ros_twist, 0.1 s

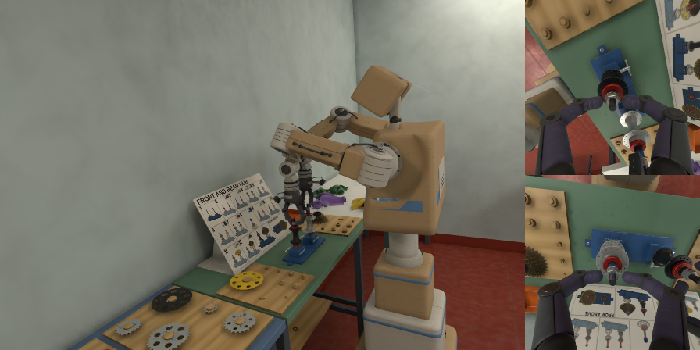R 404 -57 970, 0 0 -100, -5 100 0, 25, tips 0 -21 130, 0 21 131. L 404 73 949, 0 -1 -100, 93 -37 1, 25, tips 0 21 130, 0 -21 131. Base. Camera -199 1174 1426, 54 -81 -20, -84 -53 -11

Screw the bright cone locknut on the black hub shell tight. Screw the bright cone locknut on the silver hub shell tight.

right_twist: {linear: {x: -0.005, y: 0.006, z: -0.001}, angular: {x: -0.01, y: 0.00, z: 2.05}}
right_gripper: {position: 0.025}
right_thumb: {thumb_x: 0.000, thumb_y: 0.000, thumb_z: 0.000}
right_index: {index_x: 0.000, index_y: 0.000, index_z: 0.000}
left_twist: {linear: {x: 0.002, y: 0.007, z: 0.000}, angular: {x: 0.07, y: 0.01, z: 2.06}}
left_gripper: {position: 0.025}
left_thumb: {thumb_x: 0.000, thumb_y: 0.000, thumb_z: 0.000}
left_index: {index_x: 0.000, index_y: 0.000, index_z: 0.000}
cmd_vel: {linear: {x: 0.000, y: 0.000}, angular: {z: 0.00}}
